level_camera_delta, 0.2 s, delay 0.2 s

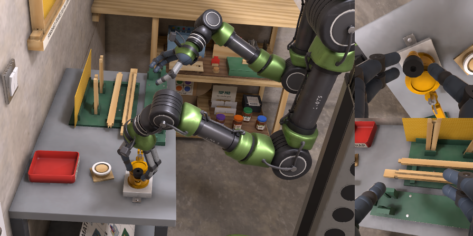R -4 731 1308, -75 64 -15, -19 0 98, 75, tips 0 -46 146, 12 46 147, -12 46 147. L -38 823 938, 0 100 0, -87 0 49, 36, tips 0 27 146, 12 -26 147, -12 -26 147. Base. Camera 920, 5 57 82, 100 -8 0

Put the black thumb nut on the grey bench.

R500500500500500500501t500500500i500500500m500500500 L500500501500500500492t500494500i500509500m500509500 B500500500
